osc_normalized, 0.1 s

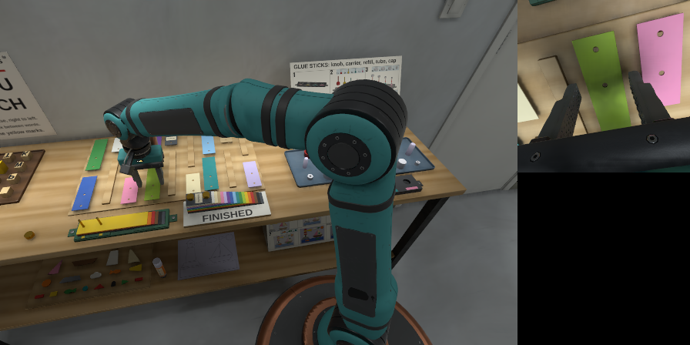R 551 489 823, 0 0 -100, 8 100 0, 54. Camera -89 344 1448, 67 -21 -71, -27 -96 2

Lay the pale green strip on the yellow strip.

[0.002, -0.001, -0.039, 0.000, 0.000, 0.000, 0.02]
